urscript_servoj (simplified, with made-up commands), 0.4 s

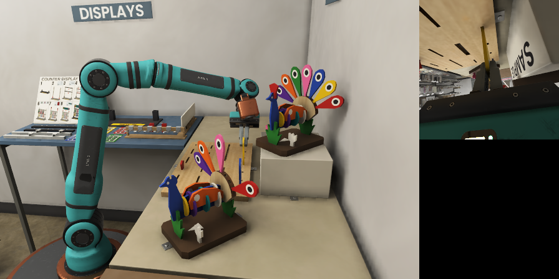R joints -3 10 95 -40 97 119, 688 -112 957, -28 -65 -70, 92 -40 0, 5. Camera 332 -1068 1351, 22 91 -35, 97 -24 -4
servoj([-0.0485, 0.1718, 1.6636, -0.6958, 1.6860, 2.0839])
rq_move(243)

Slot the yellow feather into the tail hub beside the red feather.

servoj([-0.0466, 0.1615, 1.6136, -0.7018, 1.7312, 2.0432])
rq_move(255)
